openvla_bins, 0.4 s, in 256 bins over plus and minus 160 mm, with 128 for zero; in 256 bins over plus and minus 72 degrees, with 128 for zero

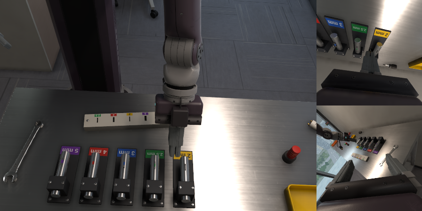R -379 -102 624, 72 69 2, -69 72 -10, 94. L 37 97 629, -5 92 38, 100 4 4, 1. Camera 1443, 5 -59 -80

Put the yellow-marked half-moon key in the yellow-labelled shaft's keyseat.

128 128 128 128 128 128 255 146 147 123 128 129 129 0
